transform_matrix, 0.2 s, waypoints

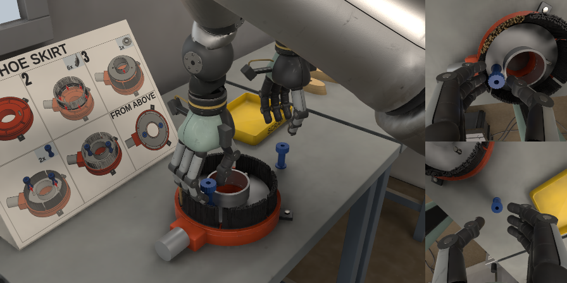R 401 -154 114, -1 -1 -100, 78 -63 0, 38, tips 0 -29 145, 23 27 146, 0 27 147, -23 27 147. L 449 81 93, 0 0 -100, -41 -91 0, 35, tips 0 27 145, 23 -25 147, 0 -25 147, -23 -25 146. Base. Camera 121 671 593, 40 -75 -53, -88 -48 0
right matrix: 0.628 0.778 -0.006 0.401 0.778 -0.628 -0.005 -0.154 -0.008 -0.001 -1.000 0.114; gripper: 0.038; thumb: 0.000 -0.029 0.145; index: 0.023 0.027 0.146; middle: 0.000 0.027 0.147; ring: -0.023 0.027 0.147
left matrix: 0.910 -0.415 0.002 0.449 -0.415 -0.910 -0.004 0.081 0.004 0.003 -1.000 0.093; gripper: 0.035; thumb: 0.000 0.027 0.145; index: 0.023 -0.025 0.147; middle: 0.000 -0.025 0.147; ring: -0.023 -0.025 0.146
base: 0.000 0.000 0.000

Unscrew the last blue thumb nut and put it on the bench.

right matrix: 0.628 0.778 -0.006 0.401 0.778 -0.628 -0.006 -0.154 -0.008 -0.001 -1.000 0.114; ring: -0.023 0.026 0.147
left matrix: 0.912 -0.409 0.006 0.448 -0.409 -0.912 -0.002 0.081 0.006 0.000 -1.000 0.093; gripper: 0.027; thumb: 0.000 0.023 0.145; index: 0.023 -0.021 0.147; middle: 0.000 -0.020 0.147; ring: -0.023 -0.021 0.146
